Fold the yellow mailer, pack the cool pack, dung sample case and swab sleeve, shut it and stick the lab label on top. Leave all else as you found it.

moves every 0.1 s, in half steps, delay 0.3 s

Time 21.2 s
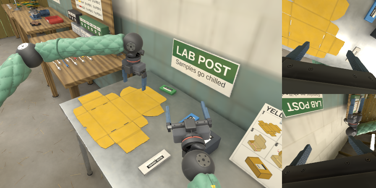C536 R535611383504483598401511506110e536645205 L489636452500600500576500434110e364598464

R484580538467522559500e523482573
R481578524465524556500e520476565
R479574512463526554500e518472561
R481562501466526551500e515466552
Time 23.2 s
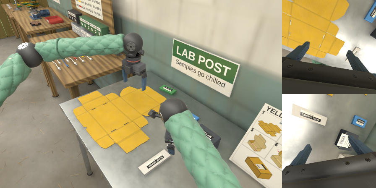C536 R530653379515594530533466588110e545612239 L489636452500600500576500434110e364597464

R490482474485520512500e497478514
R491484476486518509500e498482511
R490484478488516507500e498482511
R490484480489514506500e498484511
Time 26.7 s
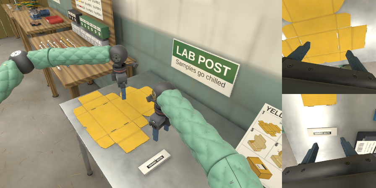C536 R517661394500600500568500574065e543598270 L471654461500600500521500402106e345611472

R483530558 L460534519500538500500
R483530558502500499492e488514573 L460534519500538500500
R483528558 L460534519500538500500
R481530558500500500492 L461534516500538500500e476526505
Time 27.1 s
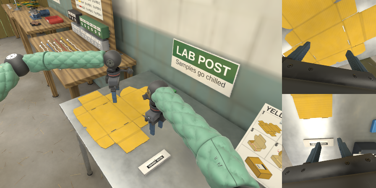C536 R513668407500600499568501574048e542599284 L462662466500600500492500400106e336616474

R483532558 L462534518500536500500e474522503
R483530558502500499492 L462534518500538500500e475524503
R483530558 L460534519500538500500e475528503
R484530555502500499494 L461532516500538500497e477526502
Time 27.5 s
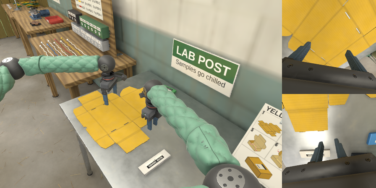C536 R510674418500600500568500574032e539601298 L455669470500600500467500406103e327621475

R486532550 L462534518502538499500e473526502
R489538540 L464538518502536499500e475526501
R494538524 L470546511501530502500e485530501
R498540507 L477554508501524502500e492530501
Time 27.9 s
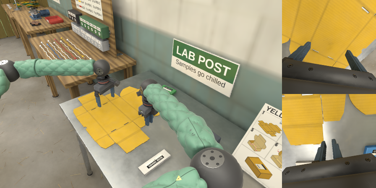C536 R506682433500600500568500574018e536605311 L446678475500600499439500421102e319625476

R499532498 L489550504500514500500
R499520498 L496534500
R499506498 L499516498
hold
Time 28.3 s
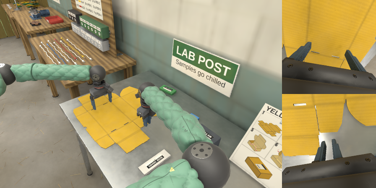C536 R505691439500600500568500574018e534610318 L439689478500600500422500438100e313630476

hold
hold
hold
hold
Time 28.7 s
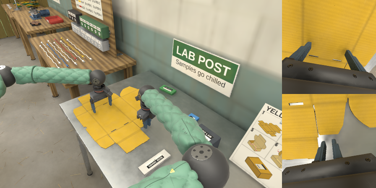C536 R505694439500600500568500574018e534611318 L438694479500600500421500439100e312633476

R501498497 L500494496
R502498495
R502498495 L500494496
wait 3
R500500500 L502510499
